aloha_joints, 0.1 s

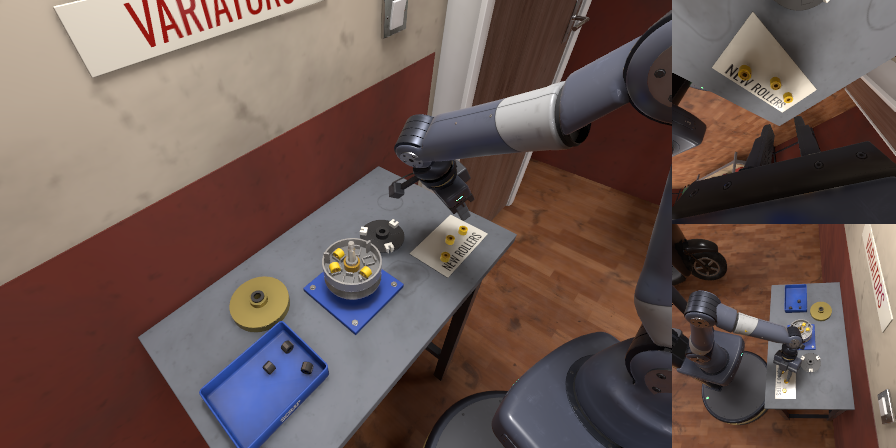R joints -13 31 90 -29 74 -55, 465 -16 109, -9 -50 -86, 98 -19 0, 32. Torso joints 467. Camera 108 459 631, 63 -32 -71, -51 -86 -6
[-0.219, 0.543, 1.564, -0.506, 1.299, -0.957, 0.29, 0.467]

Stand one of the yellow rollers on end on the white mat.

[-0.172, 0.605, 1.642, -0.637, 1.143, -0.967, 0.29, 0.467]
